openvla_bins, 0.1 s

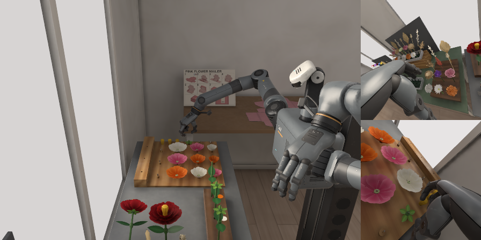R 45 88 1801, 0 90 43, -90 19 -40, 26, tips 17 17 107, 27 76 109, 6 44 75, -13 40 66. L 276 144 727, 0 91 42, 80 -25 55, 96, tips 17 13 122, 29 -106 123, 6 -107 125, -18 -107 121. Base. Camera 910, -1 -91 -42

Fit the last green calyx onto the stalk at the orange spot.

128 132 130 128 128 128 71 128 128 128 128 128 128 128 128 128 128 128 128 128 128 128 128 128 128 255 128 128 128 128 128 128 128 128 128 128 128 128 128 128 128
